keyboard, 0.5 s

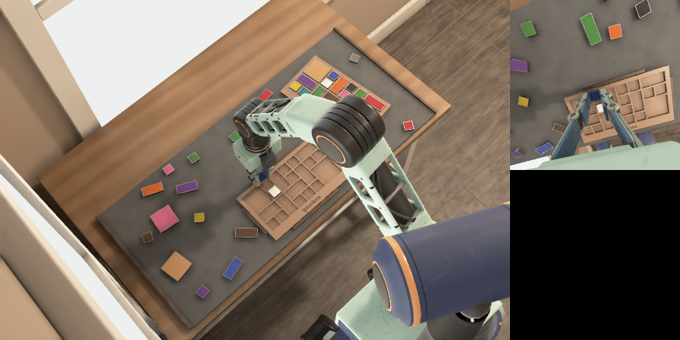R -82 1487 692, 0 100 0, 78 0 62, 23. Base. Camera 1547, -6 90 43, 100 7 0

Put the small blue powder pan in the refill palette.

> d11 f7 s7 q3 x6
